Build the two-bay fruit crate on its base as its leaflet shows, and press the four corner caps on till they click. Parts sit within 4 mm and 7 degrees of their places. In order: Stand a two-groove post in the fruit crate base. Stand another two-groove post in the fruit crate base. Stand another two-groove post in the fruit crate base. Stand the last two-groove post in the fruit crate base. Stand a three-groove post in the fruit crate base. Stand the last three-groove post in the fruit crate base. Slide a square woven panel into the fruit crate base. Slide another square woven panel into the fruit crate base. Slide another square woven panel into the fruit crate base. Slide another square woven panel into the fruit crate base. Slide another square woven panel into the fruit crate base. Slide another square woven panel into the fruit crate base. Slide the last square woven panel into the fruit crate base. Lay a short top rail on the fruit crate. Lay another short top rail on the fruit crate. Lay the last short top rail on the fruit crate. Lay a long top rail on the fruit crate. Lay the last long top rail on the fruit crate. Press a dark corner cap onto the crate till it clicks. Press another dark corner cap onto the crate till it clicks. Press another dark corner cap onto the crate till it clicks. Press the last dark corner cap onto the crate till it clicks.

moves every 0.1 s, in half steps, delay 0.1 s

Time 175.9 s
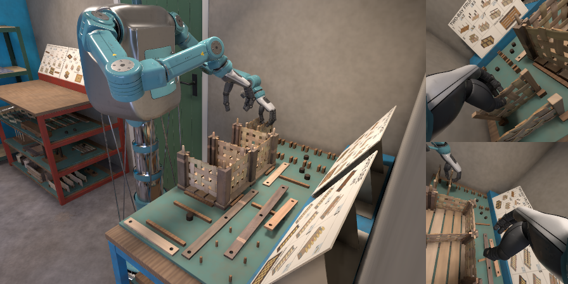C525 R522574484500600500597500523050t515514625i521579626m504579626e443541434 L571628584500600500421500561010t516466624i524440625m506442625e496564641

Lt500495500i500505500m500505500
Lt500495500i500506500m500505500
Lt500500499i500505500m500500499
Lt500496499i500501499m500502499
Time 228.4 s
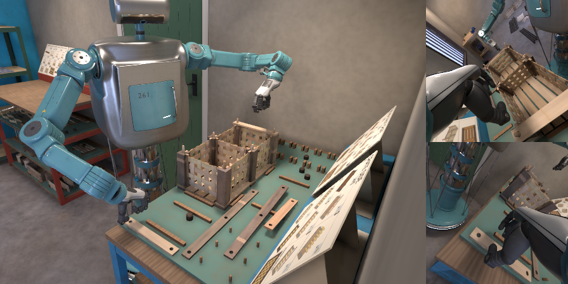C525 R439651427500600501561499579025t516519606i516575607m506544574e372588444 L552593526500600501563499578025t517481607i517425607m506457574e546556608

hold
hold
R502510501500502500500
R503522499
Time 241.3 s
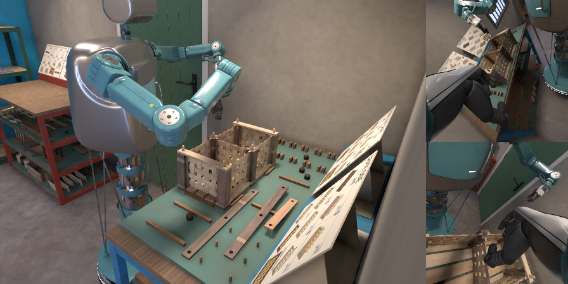C525 R505593508500600500475500597025t517519606i517575607m506544574e471573435 L508593621500600500479500598025t517481607i517425607m506457574e443556667

B497491545
B498493537
B499495529
B499497519
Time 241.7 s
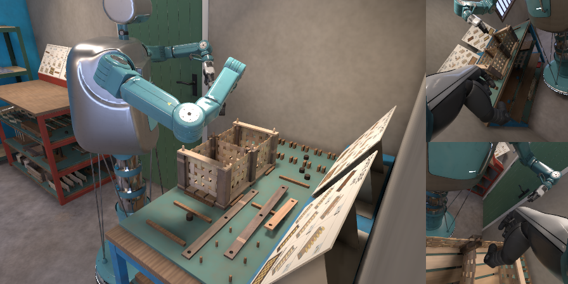C525 R506593517500600500463500593025t517519606i517575607m506544574e483573441 L494593629500600500466500594025t517481607i517425607m506457574e423556667

B499498510
hold
hold
hold
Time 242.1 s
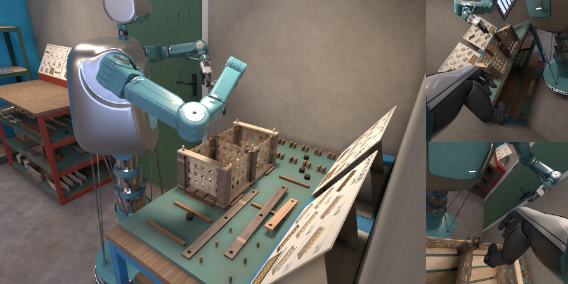C525 R506593520500600500461500592025t517519606i517575607m506544574e486573443 L492593631500600501464499593025t517481607i517425607m506457574e418556667

hold
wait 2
Ri500500501
Rt501498505i499504507
Rt501491513i498514515
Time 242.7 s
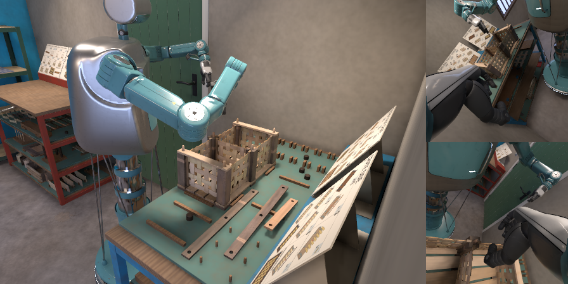C525 R506593520500600500461500592026t517519606i516575608m506544574e486573443 L492593631500600501464499593025t517481607i517425607m506457574e418556667

Rt499480517i499524515
Rt499474511i500521508
Rt501479504
Rt500490500i501506499
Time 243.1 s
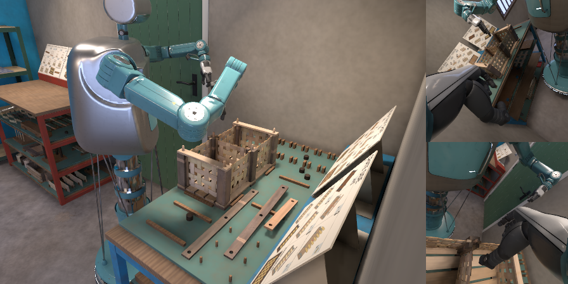C525 R506593519500600500461500592062t517495624i515601625m506544574e486573443 L492593631500600501464499593025t517481607i517425607m506457574e418556667

Rt498496499
hold
Ri500501500
R502498496t499507501i499491501
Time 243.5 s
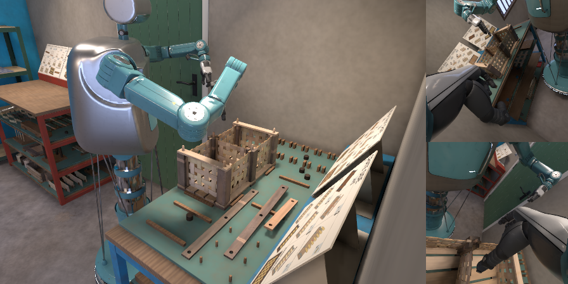C525 R506593519500600500461500592071t516488623i516605624m506544574e486573443 L492593631500600501464499593025t517481607i517425607m506457574e418556667

R509490487500504500500t500513502i500485502
R520486472500510500500t500515501i500485501
R528498456498520499500t500512500i500487500
R534514446498530499500t500510500i500488500
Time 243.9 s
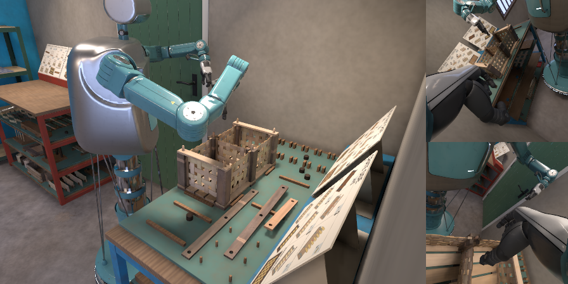C525 R509591516500600500465500594049t515502625i515590625m506544574e486572441 L492593631500600501464499593025t517481607i517425607m506457574e418556667

R533524447498538499500t500511500i500488500
R529524455499540497500t500512500i500495500
R526524460499540497500i500495500
R526524460498540499500t500501500i500495500
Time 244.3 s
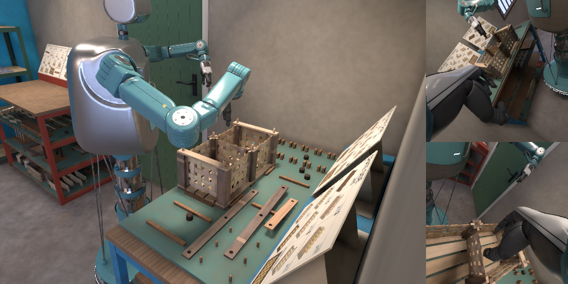C525 R515595505501600499491501600030t515515625i515578625m506544574e480573432 L492593631500600501464499593025t517481607i517425607m506457574e418556667

R526526460498540499500t500509499i501485498m500500498
R526526460498540499500t500499500i500499500m500500501
R526526462499540497500t500501500m500500501
R526524462499542497500
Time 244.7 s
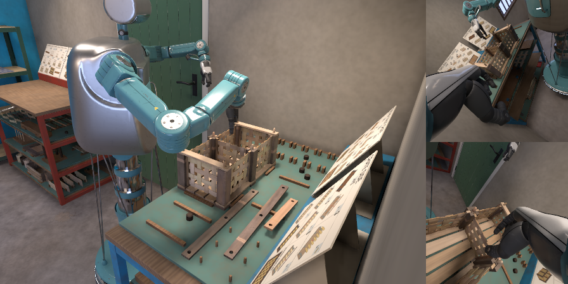C525 R521601497501600497520502598022t515520624i516570625m506544574e474574425 L492593631500600501464499593025t517481607i517425607m506457574e418556667

R526526460496540498500
R526526460496540498500
R526526460498540499500
R526524460499540497500
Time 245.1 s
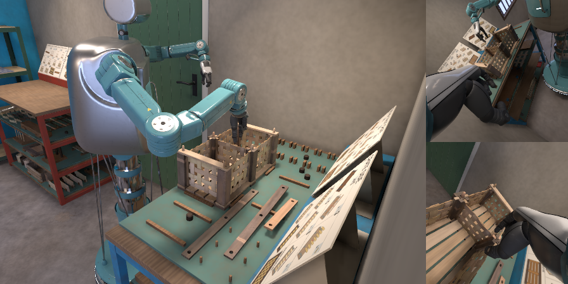C525 R526606490501600495544503590025t515519625i515574625m506544574e468574420 L492593631500600501464499593025t517481607i517425607m506457574e418556667

R526526460499540497500
R526526462498540499500
R526526462498540499500
R526526460496540498500
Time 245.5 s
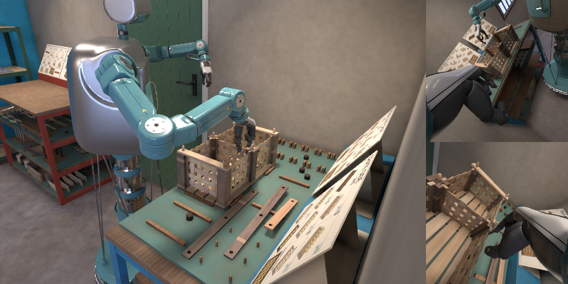C525 R532611480500600494571504571025t515519625i515574625m506544574e464574417 L492593631500600501464499593025t517481607i517425607m506457574e418556667

R526524460497540496500
R526524460499540497500
R526526460499540497500
R526526460496540498500
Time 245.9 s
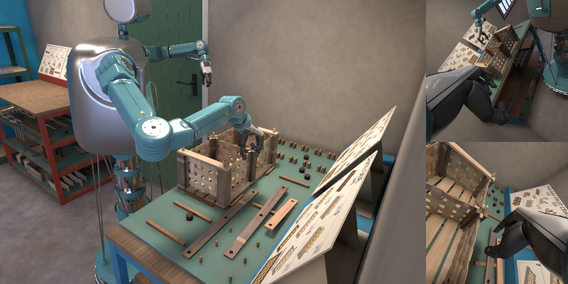C525 R537617472500600493588503547025t515519625i515574625m506544574e462575416 L492593631500600501464499593025t517481607i517425607m506457574e418556667

R526526462496540498500
R527526462498542499500
R527526462498542499500
R526526460498540499500
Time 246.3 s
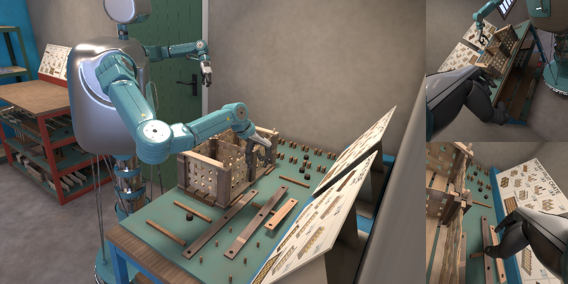C525 R543622463498600492598503519025t515519625i515574625m506544574e462578417 L492593631500600501464499593025t517481607i517425607m506457574e418556667

R526524460497540496500
R526524460497540496500
R526526462496540498500e513510518
R526526462498540499500
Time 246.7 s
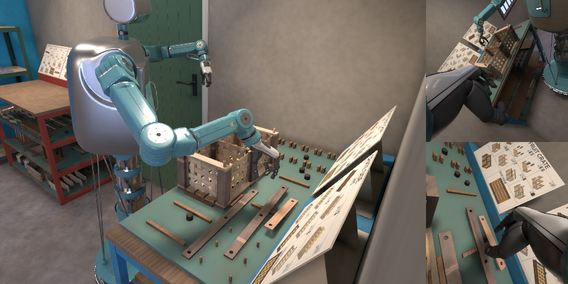C525 R548627455497600492600502490025t515519625i515574625m506544574e463581420 L492593631500600501464499593025t517481607i517425607m506457574e418556667

R527526462498540499500
R526528460498540499500
R526530462496540498500
R526532462497538496500
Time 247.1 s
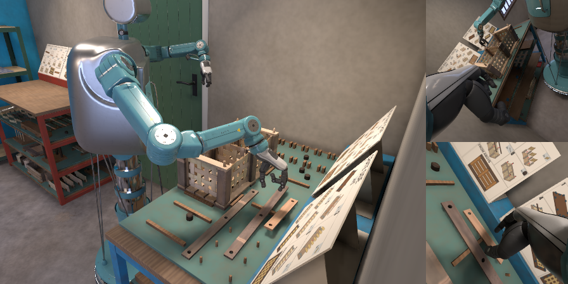C525 R553632448495600492594502466025t515519625i515574625m506544574e467584425 L492593631500600501464499593025t517481607i517425607m506457574e418556667

R526540460497534496500
R526544462498528499500
R520542472498518499500
R510532485
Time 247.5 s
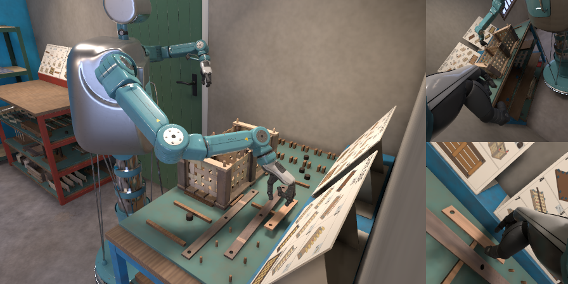C525 R558641439494599492581500442025t515519625i515574625m506544574e471587432 L492593631500600501464499593025t517481607i517425607m506457574e418556667

R503518495498502499500
hold
hold
R500502500
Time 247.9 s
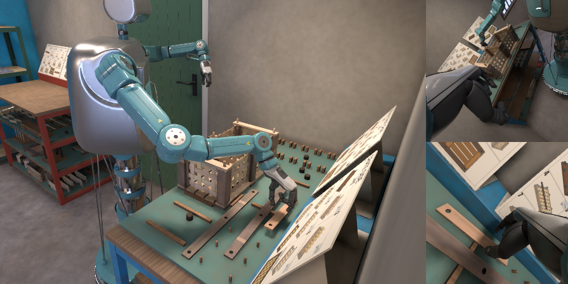C525 R559644438494599491580499440025t515519625i515574625m506544574e472588435 L492593631500600501464499593025t517481607i517425607m506457574e418555667

R501512498
R502524496
R501532498501500498500
R501534498t500501500
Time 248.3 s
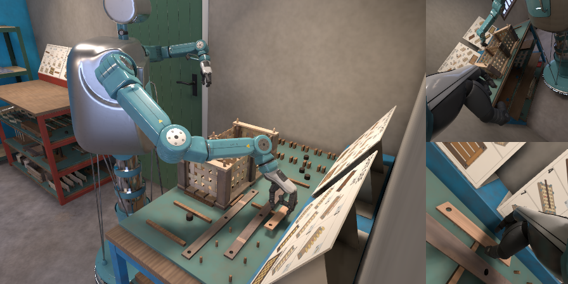C525 R559647437494599491580499440025t515519625i515574625m506544574e472588436 L492593631500600501464499593025t517481607i517425607m506457574e418555667

R501530498
R502524501
R500516500
R500510500
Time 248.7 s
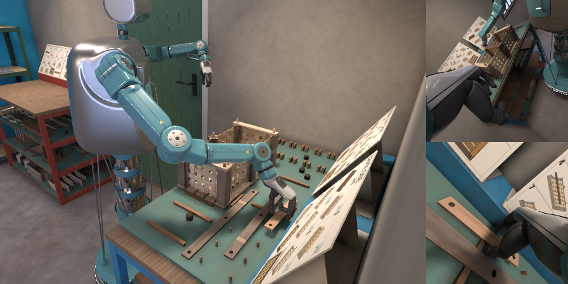C525 R560654437495600491580499440024t515520625i515574625m506544574e472590438 L492593631500600501464499593025t517481607i517425607m506457574e418555667

hold
R500502500
hold
Rt500505500i500495500
hold
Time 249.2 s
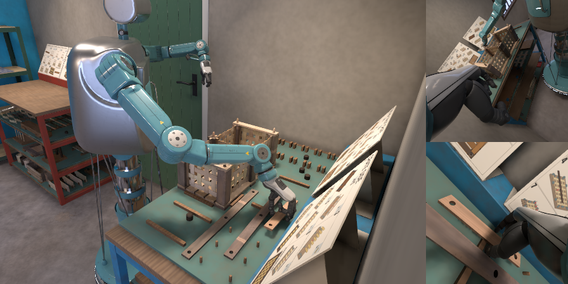C525 R560654437495600491580499440024t515520625i515574625m506544574e472590438 L492593631500600501464499593025t517481607i517425607m506457574e418555667

Rt500505500i500495500
Rt500505500i500495500
Rt500505500i500495500
Rt500500499i500499500
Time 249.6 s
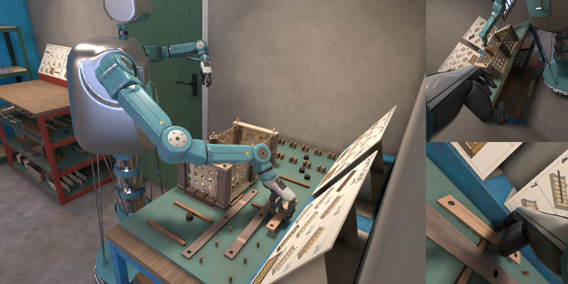C525 R560654437495600491580499440016t515525625i516569626m506544574e472591438 L492593631500600501464499593025t517481607i517425607m506457574e418555667

Rt501508498i501491498m500500499
Rt501517495i502483494m500500497
Rt502524493i503477492
Rm500500497
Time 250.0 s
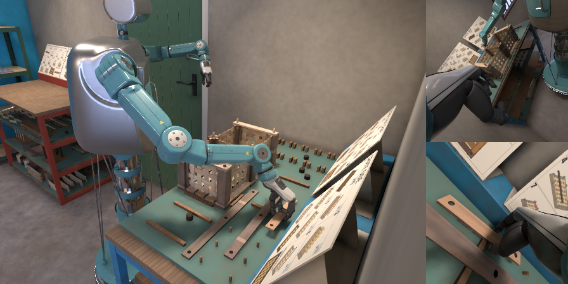C525 R560654437495600491580499440013t515526624i516566625m506544572e472590438 L492593631500600501464499593025t517481607i517425607m506457574e418556667

R500488500m500500497
R500470500m500500497
R500444500500498500500m500500497
R500420500500490500500e496472461
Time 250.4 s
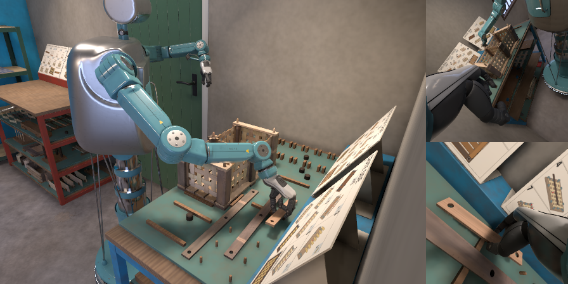C525 R560650437495600491580499441013t515527624i515566625m506544569e472590437 L492593631500600501464499593025t517481607i517425607m506457574e418556667

R500408500502480501500m500500497
R499406502502470501500
R495410509504462502500m500500497
R491414516504460502500
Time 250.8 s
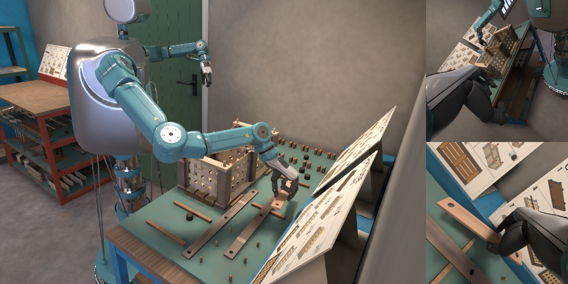C525 R559632437497600491589499454013t515527624i515566625m506544566e470584429 L492593631500600501464499593025t517481607i517425607m506457574e418556667

R486420526504460502500
R480426537504460502500m500501498
R473436549504460502500
R470448559504460500500
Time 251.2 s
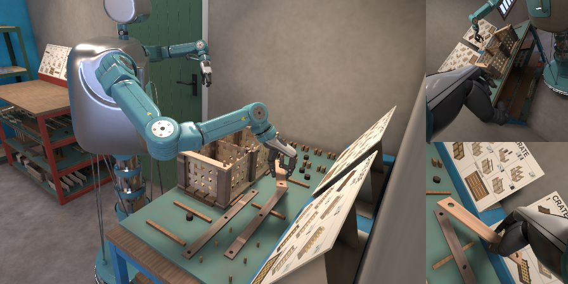C525 R557618442498600492598500478013t515527624i515566625m506544564e468577421 L492593631500600501464499593025t517481607i517425607m506457574e418556667

R466458566504460500500
R463468571504460502500e497486489
R463474573504460502500
R462478575504460502500
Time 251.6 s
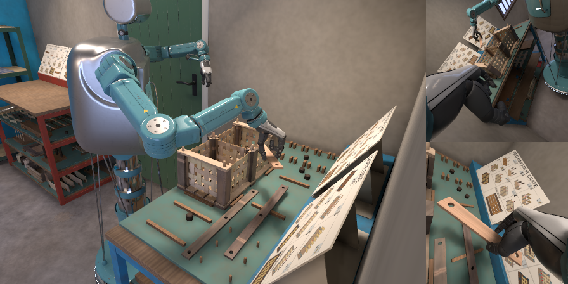C525 R549608458500600494599501511013t515527624i515566625m506545562e466574418 L492593631500600501464499593025t517481607i517425607m506457574e418556667

R463478573504460502500
R463478573504460502500
R462478575504462502500
R462478575504462502500
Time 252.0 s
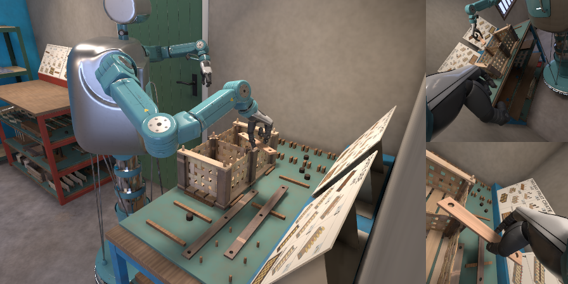C525 R541603473501600496592501538013t515527624i515566625m506545562e467574418 L492593631500600501464499593025t517481607i517425607m506457574e418556667

R462478575504460502500
R462480575504460502500
R462484575504460502500
R461492576504460502500
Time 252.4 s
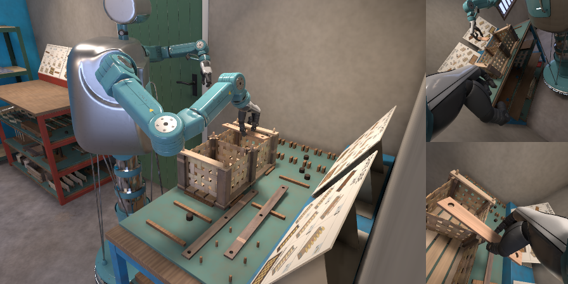C525 R533599489501600498578501563013t515527624i515566625m506545562e470574422 L492593631500600501464499593025t517481607i517425607m506457574e418556667

R464508569504466502500
R470526559504474502500
R480536541502484501500
R490538522502492501500
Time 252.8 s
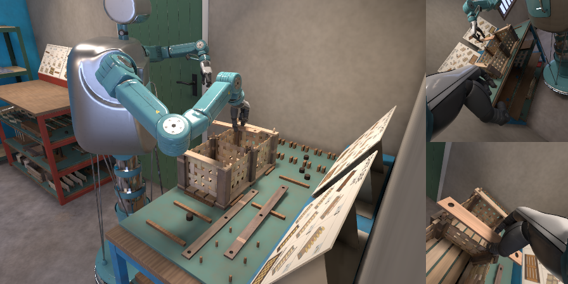C525 R527601502500600500562500579013t515527624i515566625m506545562e474577427 L492593631500600501464499593025t517481607i517425607m506457574e418556667

R495528509502496501500
R499514502
hold
hold
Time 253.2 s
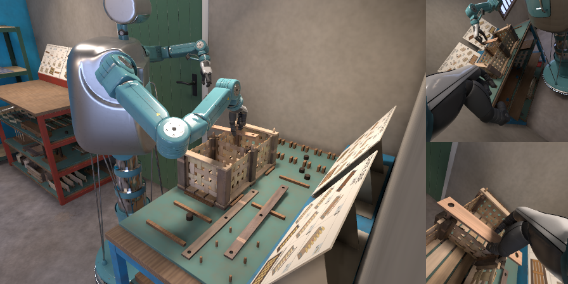C525 R526606504500600501560500580013t515527624i515566625m506545562e473580429 L492593631500600501464499593025t517481607i517425607m506457574e418556667

hold
R502508496501502503500
R503516495503502506500
R505520496505502507500
R504520497505502507500
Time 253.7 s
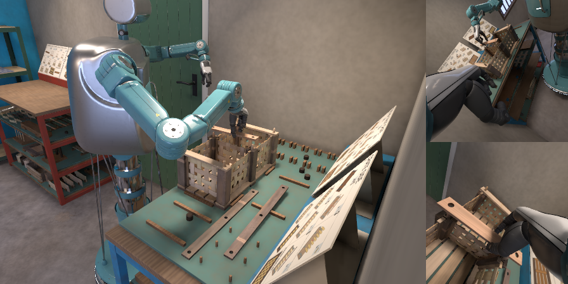C525 R526608504497600502561500580013t515527624i515566625m506545562e473581428 L492593631500600501464499593025t517481607i517425607m506457574e418556667

R503518499
R500516500t501524492
R500512500
R500510500
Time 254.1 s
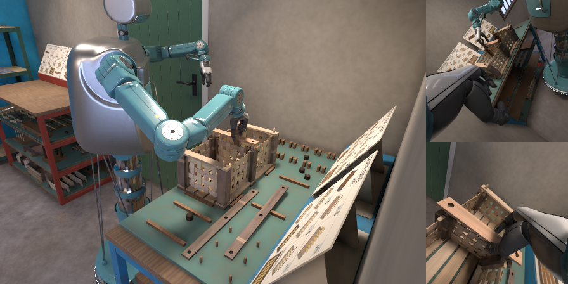C525 R526612504494600504561500579013t515527624i515566625m506545562e472582429 L492593631500600501464499593025t517481607i517425607m506457574e418556667

R500510500
R500510500
hold
R500506500
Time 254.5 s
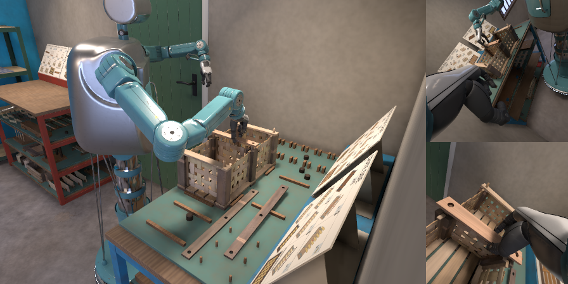C525 R526613504494600504561500579013t514527624i515566625m506545562e471583429 L492593631500600501464499593025t517481607i517425607m506457574e418556667

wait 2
R500494500
R500484500
R500476500
R500476500
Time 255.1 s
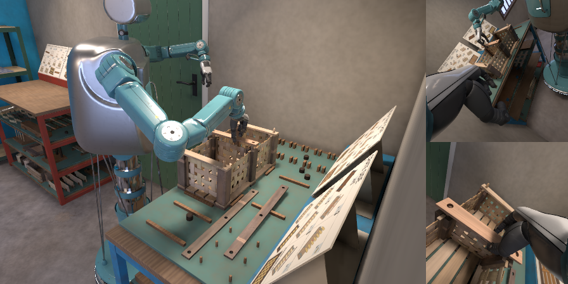C525 R526613504494600504561500579013t514527624i515566625m506545562e471582429 L492593631500600501464499593025t517481607i517425607m506457574e418556667

R500484500
hold
hold
hold
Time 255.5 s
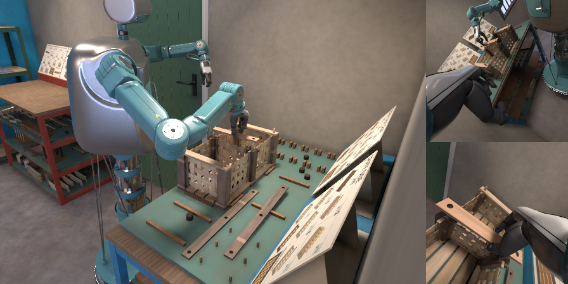C525 R526609504494600504561500579013t514527624i515566625m506545562e472581429 L492593631500600501464499593025t517481607i517425607m506457574e418556667

R500506500501504503500
R500512500503506504500
R498514499
R500512500t503523492
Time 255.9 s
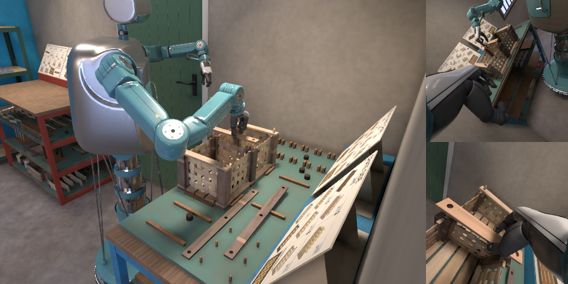C525 R526610504493600505563501578013t514527624i515566625m506545562e472582429 L492593631500600501464499593025t517481607i517425607m506457574e418556667

R500512500
R500512500
R500510500
R500510500
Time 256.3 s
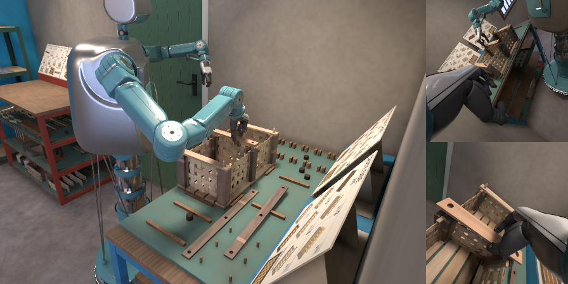C525 R526613504493600505563501578013t514528624i515566625m506545562e471583428 L492593631500600501464499593025t517481607i517425607m506457574e418556667

hold
hold
hold
R500506500
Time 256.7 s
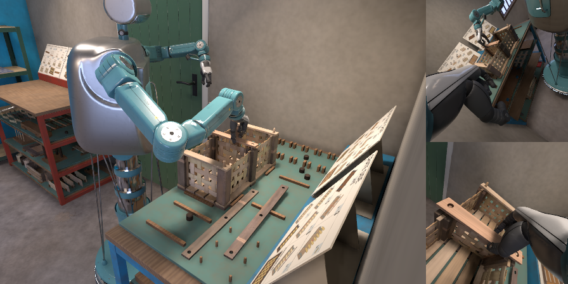C525 R526614504493600505563501578013t515528624i515566625m506545562e471583428 L492593631500600501464499593025t517481607i517425607m506457574e418556667

R500514500
R500518500
R500516500500502500500
R500512500
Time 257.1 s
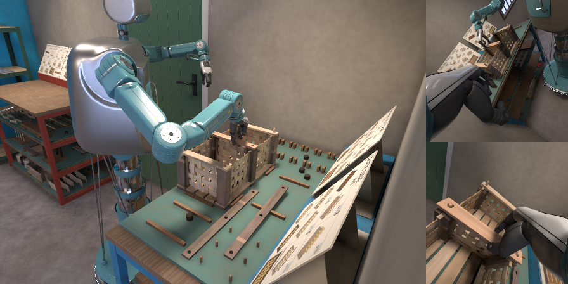C525 R526616504493600505563500578013t515528624i515566625m506545562e470584429 L492593631500600501464499593025t517481607i517425607m506457574e418556667

R500508500
R500504500
hold
hold
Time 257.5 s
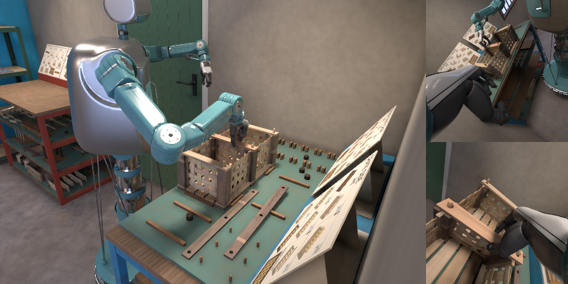C525 R526618504493600505564500577013t515527624i515566625m506545562e469585429 L492593631500600501464499593025t517481607i517425607m506457574e418556667

Rt502512497i502489497
Rt501500500i500499500
Rt500499500i500501500
Rt500499500i500501500
Rt500499500i500502500
Rt500498500i500502500
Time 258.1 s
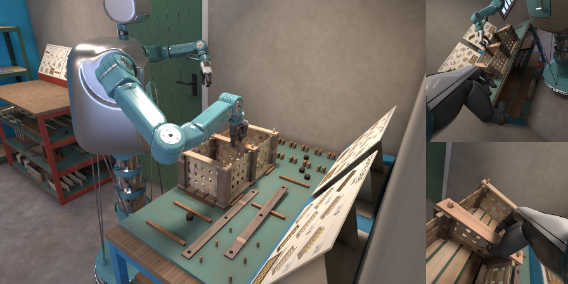C525 R526618504493600505564500577017t515525624i515569625m506545562e469585429 L492593631500600501464499593025t517481607i517425607m506457574e418556667

Rt500496500i500504500
Ri500502500m500500501
Rm500499505
Rm500499506
R500490500t500497500i500503500m500500506
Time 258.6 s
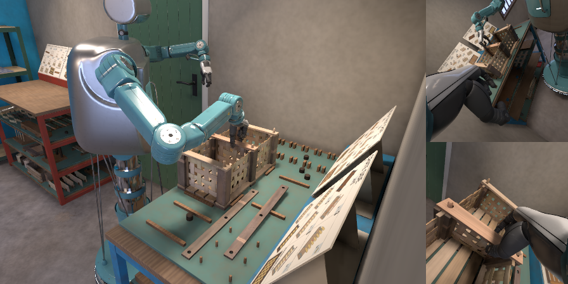C525 R526618504493600505564501577021t515521624i515572625m506544566e469585429 L492593631500600501464499593025t517481607i517425607m506457574e418556667

R499470497m500500506
R505458478500506500500m500500505
R514460446502516501500
R516470424504526500500t501500500m500500502
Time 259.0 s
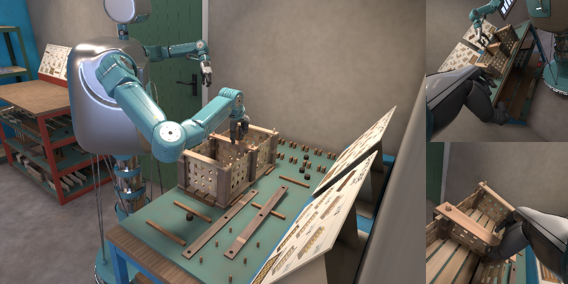C525 R527612501493600505566500575025t514519624i515575625m506544573e470583427 L492593631500600501464499593025t517481607i517425607m506457574e418556667

R518482417504534500500
R517494418503540499500
R516498420503542499500e460472456
R516502420504540502500
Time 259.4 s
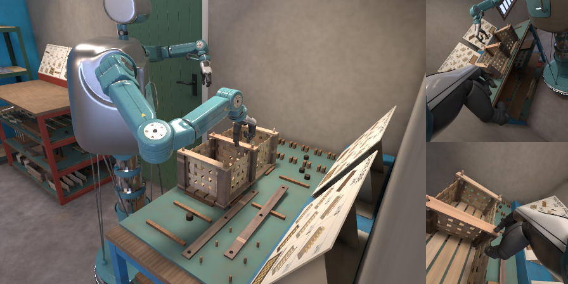C525 R530609486495599510580498559025t515519624i515575625m506544574e463578418 L492593631500600500464499593025t517481607i517425607m506457574e418556667

R517502418504540502500
R517502418504540500500
R516502420503540499500
R516502420503542499500
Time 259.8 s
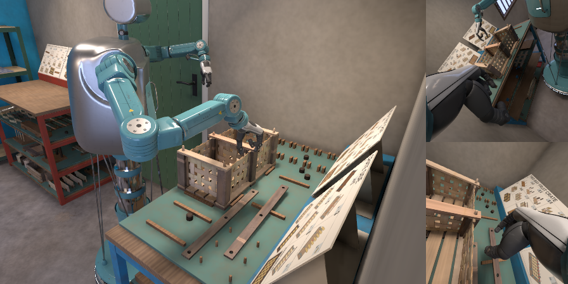C525 R534609467498599514595497530025t515519624i515575625m506544574e455572410 L492593631500600500464499593025t517481607i517425607m506457574e418556667

R518504421503542499500
R518508421504540500500
R518514421504540502500
R515526426502540501500
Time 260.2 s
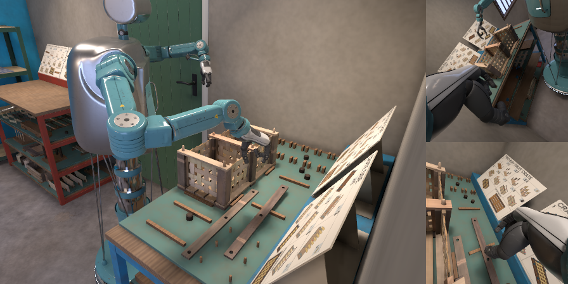C525 R537610451503599517600497501025t515519624i515575625m506544574e449568406 L492593631500600500464499593025t517481607i517425607m506457574e418556667

R514540432503540499500
R510556444503540499500
R507568458503540499500
R505576473504542500500
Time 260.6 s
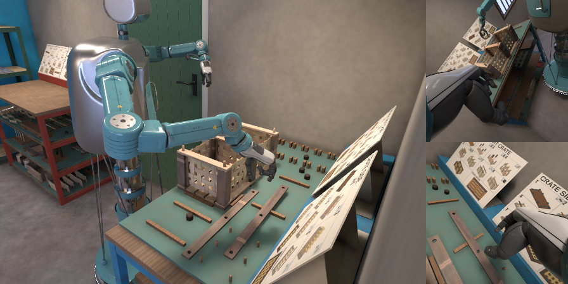C525 R540620438507598518596498472025t515519624i515575625m506544574e446568405 L492593631500600501464499593025t517481607i517425607m506457574e418556667

R501580485504542502500
R501578494502536501500
R498576499500530500500
R499566502501522498500
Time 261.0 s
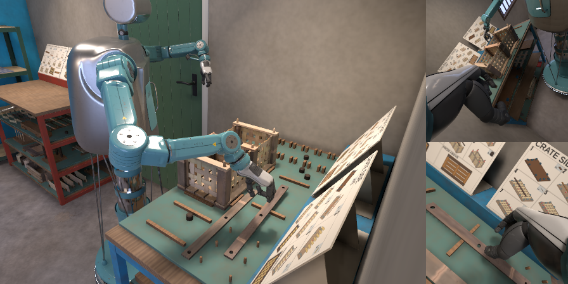C525 R541634435511598518586500450025t515519624i515575625m506544574e447579410 L492593631500600501464499593025t517481607i517425607m506457574e418556667

R499552502e502526517
R500532500500504500500
R501514498
hold
